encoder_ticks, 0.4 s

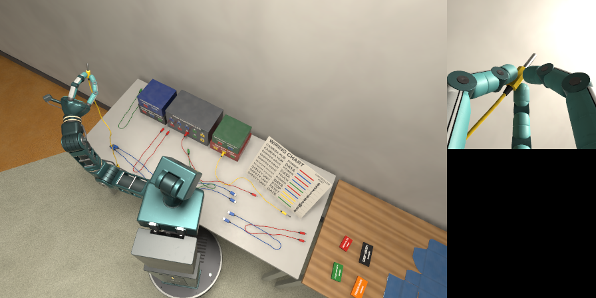R joints -77 73 101 -57 -78 57, 392 399 1592, 84 -21 51, -44 -81 38, 11, tips 0 -14 152, 9 5 151, -14 8 153. Torso joints 680. Base. Camera -265 -141 2449, 47 0 -88, 15 -99 8
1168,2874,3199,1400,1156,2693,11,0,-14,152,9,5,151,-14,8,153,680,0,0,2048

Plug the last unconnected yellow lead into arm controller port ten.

1170,2831,3320,1361,1113,2608,0,0,-10,150,9,5,151,-11,5,151,680,0,0,2048
